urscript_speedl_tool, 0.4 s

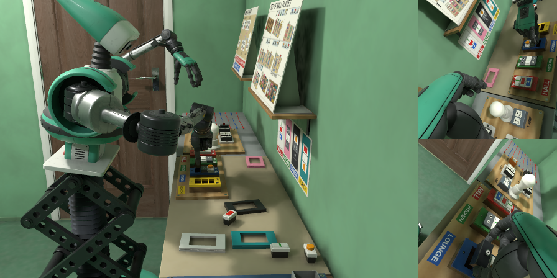R -40 460 1281, 0 100 1, -5 -1 100, 25, tips 15 18 124, 15 72 125, 7 44 63, -10 42 56, -22 42 51. L -102 244 1636, 2 100 1, -73 1 68, 96, tips 15 12 123, 21 -106 124, 4 -106 125, -13 -107 122, -28 -104 102. Base. Camera 546, 0 29 96, 100 0 0

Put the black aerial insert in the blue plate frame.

speedl(in_tool([0.001, -0.002, 0.025, 0.00, 0.00, -0.03]), a=5) # right
rq_move(229) # right
set_thumb([0.000, 0.000, 0.000]) # right
set_index([0.000, 0.000, 0.000]) # right
set_middle([0.000, 0.000, 0.000]) # right
set_ring([0.000, 0.000, 0.000]) # right
set_little([0.000, 0.000, 0.000]) # right
speedl(in_tool([0.000, 0.000, 0.000, 0.00, 0.00, 0.00]), a=5) # left
rq_move(0) # left
set_thumb([0.000, 0.000, 0.000]) # left
set_index([0.000, 0.000, 0.000]) # left
set_middle([0.000, 0.000, 0.000]) # left
set_ring([0.000, 0.000, 0.000]) # left
set_little([0.000, 0.000, 0.000]) # left
set_base([0.000, 0.000, 0.000])
